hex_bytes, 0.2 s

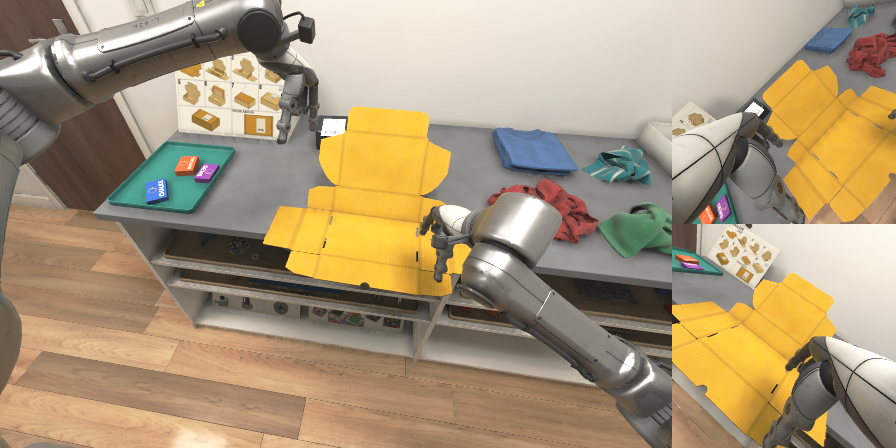R 187 477 385, -12 99 6, -2 -6 100, 64, tips 9 -5 135, 16 105 135, 6 47 80, -11 44 72. L -68 294 533, -6 97 -24, -40 -25 -88, 62, tips 10 3 135, 16 -104 136, 7 -47 79, -11 -44 71. Base. Head 9 46. Camera 590, 0 72 69, 100 0 0

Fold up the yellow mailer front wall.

80087F81B7DC7B682563380080F8088017C680B8008008008008008008747988D286B78D9C55E08098167EE7FD7E47EF8008008008007FC80C800800800800800
